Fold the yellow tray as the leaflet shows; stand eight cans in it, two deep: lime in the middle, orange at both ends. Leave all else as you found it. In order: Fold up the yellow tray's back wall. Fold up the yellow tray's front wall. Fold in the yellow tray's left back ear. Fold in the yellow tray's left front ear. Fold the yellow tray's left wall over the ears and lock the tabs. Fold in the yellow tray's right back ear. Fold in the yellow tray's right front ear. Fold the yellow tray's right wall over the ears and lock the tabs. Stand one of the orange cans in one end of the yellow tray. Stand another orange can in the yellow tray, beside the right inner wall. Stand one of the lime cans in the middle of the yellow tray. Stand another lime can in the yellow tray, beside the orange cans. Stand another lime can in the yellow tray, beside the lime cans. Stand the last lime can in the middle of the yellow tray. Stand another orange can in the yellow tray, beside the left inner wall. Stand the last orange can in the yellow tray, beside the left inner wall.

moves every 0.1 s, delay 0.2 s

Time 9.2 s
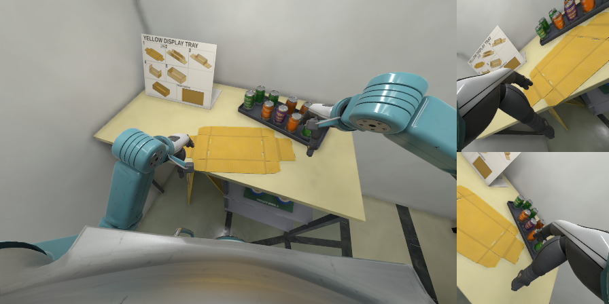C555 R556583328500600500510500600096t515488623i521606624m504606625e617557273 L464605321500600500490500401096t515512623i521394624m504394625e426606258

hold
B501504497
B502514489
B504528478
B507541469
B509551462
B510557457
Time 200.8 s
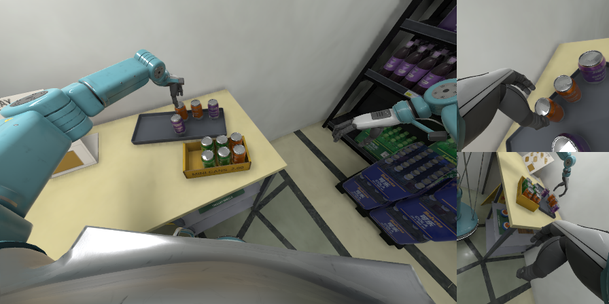C555 R607603339500600500406500534067t515506625i521588626m504588625e621560265 L442606402500600500501500400068t515494624i522412625m504412625e412551311

hold
L500501500
L499507500
L499513499
L499517499
L500517500t500497500i499503500m500503500
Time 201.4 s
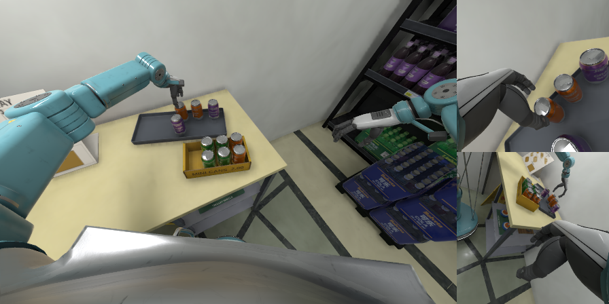C555 R607603339500600500406500534067t515506625i521588626m504588625e621560265 L442607402500600500501500400068t515494624i522412625m504412625e412552311

L500517500t500491500i499508500m500508500
L500514500t500488500i500512500m500512500
L500508500t500488500i500512500m500512500
L500503500t500502500i500512500m500512500
Lt501496500i500502500m501500500
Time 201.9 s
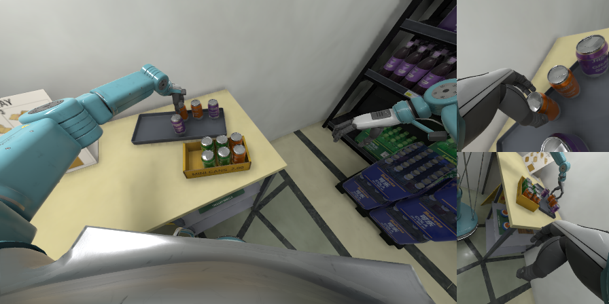C555 R607603339500600500406500534067t515506625i521588626m504588625e621560265 L441616402500600500501500400054t515488624i521419625m504419625e414555311

L500501499t501484498i500506499m501501499
Lt502470494i500509497m501501498
Li499513497m500505498
Lt502473494i499519496m500511498
Lt502475494
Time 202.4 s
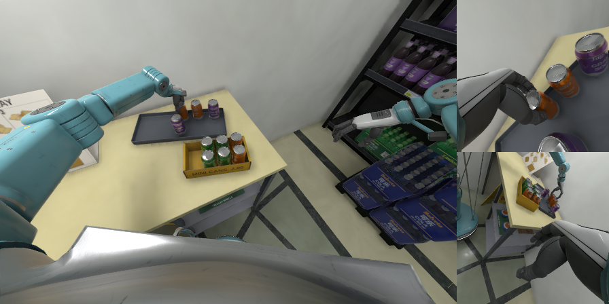C555 R607603340500600500406500534067t515506625i521588626m504588625e621560266 L441616402500600500501500400046t515484624i522423626m504422625e414556311

L500498500e500495501
L500489501
L500476501
L500461500500502500500
L500449499500504500500
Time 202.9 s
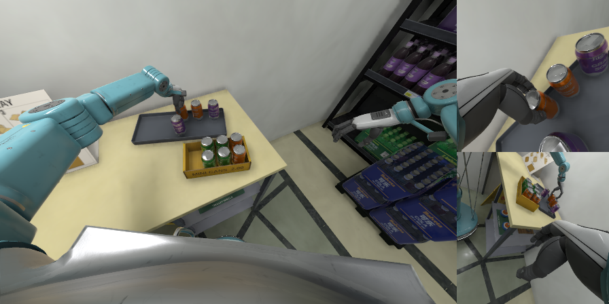C555 R607604340500600500406500534067t515506625i521588626m504588625e621560265 L441616402500600500501500400045t515483624i522423625m504423625e414555311

L501445496500506500500
L504449489500507500500
L509460475500507500500e476483492
L513473462499507500500e470488485
L515486453499506500500e470496482
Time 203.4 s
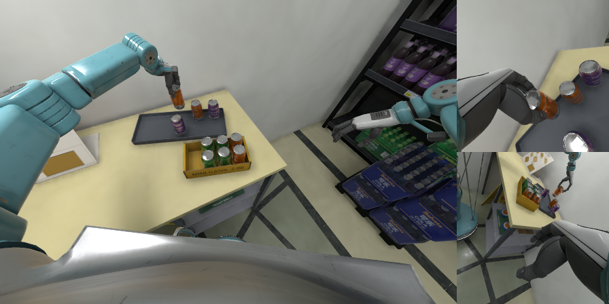C555 R607604340500600500406500534067t515506625i521588626m504588625e621560265 L442592400500600500494500400045t515483624i522423625m504423625e407545310

L516495449500506500500e473500482
L517500448499506500500e476501482
L518501448499506499500e480501484
L518501448499506499500e484500486
L517501448499505500500
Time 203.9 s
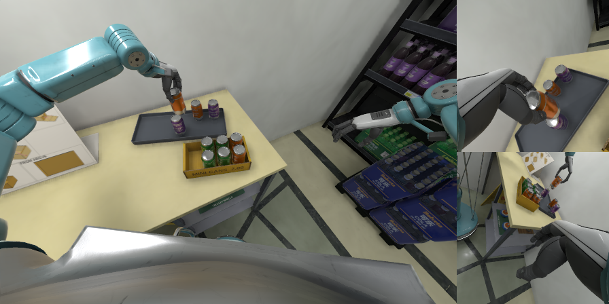C555 R607604340500600500406500534067t515506625i521588626m504588625e621560265 L450584376500600501482501402045t515483624i521423625m504423625e392542302

L517501449499505500500
L518502449499506500500
L518504449499507500500
L517508450499507500500
L515517456499505500500
